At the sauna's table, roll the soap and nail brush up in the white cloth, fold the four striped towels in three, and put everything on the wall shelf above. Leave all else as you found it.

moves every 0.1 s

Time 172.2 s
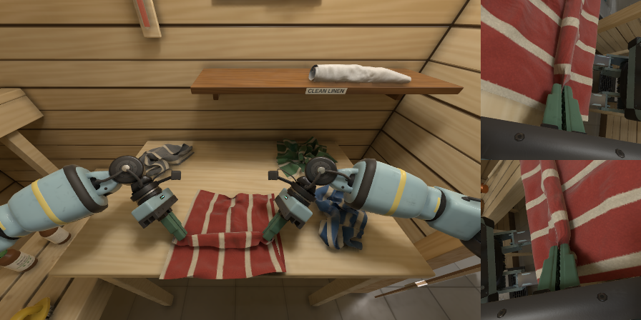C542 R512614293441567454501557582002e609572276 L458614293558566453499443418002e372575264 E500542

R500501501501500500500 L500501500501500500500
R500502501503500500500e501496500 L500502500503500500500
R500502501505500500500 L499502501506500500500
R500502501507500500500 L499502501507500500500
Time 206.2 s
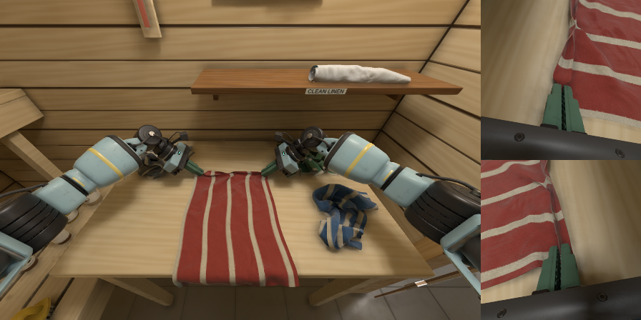C542 R517618354433574501501500600004e592571287 L459618354567574499499500400002e395575283 E500542

L500501500
R500501500 L499502500
L499502500
R500501500
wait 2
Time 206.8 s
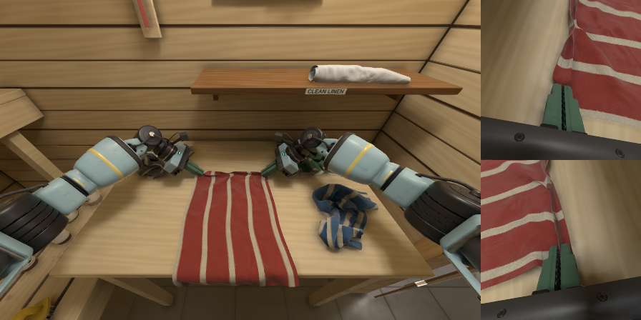C542 R517619354433574501501500600004e592572287 L459619354567574499499500400002e395576283 E500542

hold
hold
R500501500
L500501500
hold
hold
hold
R501501500
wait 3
R500501502500500500510 L500501502500500500511
R500501505500500500509 L500501505
R500501507500500500514 L500501506500500500515
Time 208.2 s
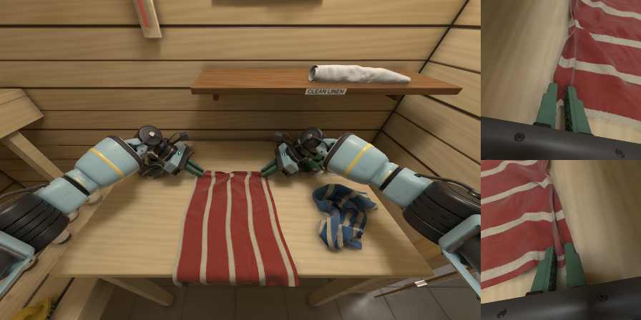C542 R517619355433574501501500600014e591572287 L459619355567574499499500400013e396576283 E500542

R500501506 L500500506
R500501505500500499509 L500500505500500501508
R500501505 L500500505
R500501505500500500508 L501501505500500500508
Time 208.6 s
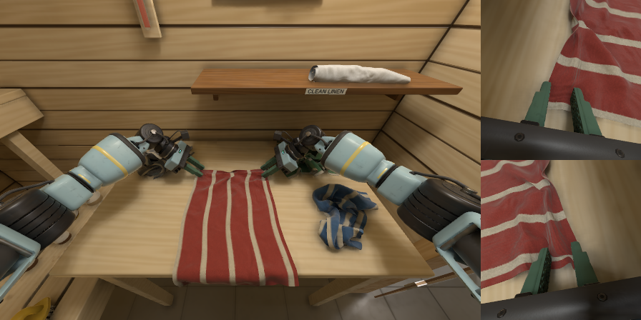C542 R517619357433574501501500600028e589571288 L459619357566575499499500400028e398575285 E500542

R500500505 L501501505
R499501504 L501500504
hold
hold
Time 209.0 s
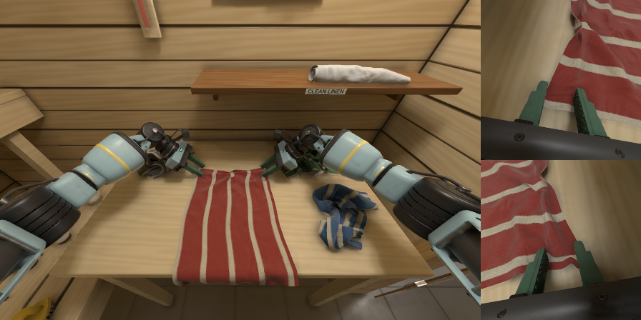C542 R517619359433574501501500600036e587571289 L459619359567574499499500400036e400574286 E500542

R500501501
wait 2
R500493500 L499492500
R500485499 L498485498
R501479495 L496482494
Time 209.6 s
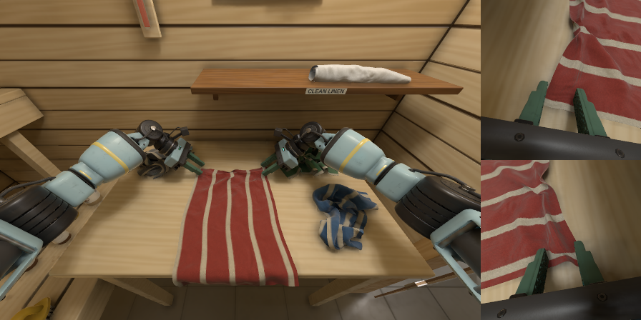C542 R517616358433574501501500600036e588570289 L459616358567575499499500400036e399573285 E500542

R502480489 L494485488
R504482480500500499500 L492489479
R505485471 L491493471
R506488465 L490494465
